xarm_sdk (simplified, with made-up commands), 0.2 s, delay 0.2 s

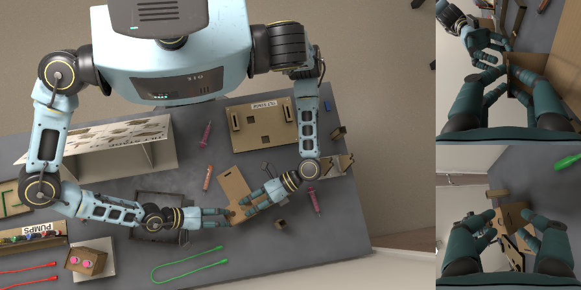R 410 58 886, 11 87 -48, -5 -48 -88, 40, tips 19 -28 131, 19 28 131, -19 24 131, -19 -28 131. L 387 140 899, 35 -86 -38, -15 35 -93, 0, tips 19 6 130, 19 -7 130, -19 -7 130, -19 6 131. Base. Camera 446 44 2101, -21 3 -98, 13 99 0
right.set_servo_cartesian([410.3, 57.8, 885.8, -118.9, -0.4, -6.9])
right.set_gripper_position(303)
right.move_thumb(18.6, -28.0, 130.9)
right.move_index(18.6, 28.0, 131.3)
right.move_middle(-18.6, 23.9, 130.6)
right.move_ring(-18.6, -27.9, 130.9)
left.set_servo_cartesian([387.0, 139.8, 899.3, -112.1, -0.3, -157.7])
left.set_gripper_position(0)
left.move_thumb(18.6, 5.8, 130.3)
left.move_index(18.6, -7.4, 130.4)
left.move_middle(-18.6, -7.5, 130.4)
left.move_ring(-18.6, 5.8, 130.8)
base.move(0.0, 0.0, 0.0)

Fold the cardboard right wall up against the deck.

right.set_servo_cartesian([342.4, 23.6, 871.4, -121.2, -0.2, 8.4])
right.set_gripper_position(306)
right.move_thumb(18.6, -28.0, 130.7)
right.move_index(18.6, 28.0, 131.2)
right.move_middle(-18.6, 27.0, 130.6)
right.move_ring(-18.6, -28.2, 130.8)
left.set_servo_cartesian([386.9, 138.7, 937.3, -112.2, -0.2, -157.7])
left.move_thumb(18.6, -6.4, 124.2)
left.move_index(18.6, 13.5, 118.7)
left.move_middle(-18.6, 11.7, 119.3)
left.move_ring(-18.6, -17.0, 116.9)
base.move(-0.2, 0.0, 0.0)
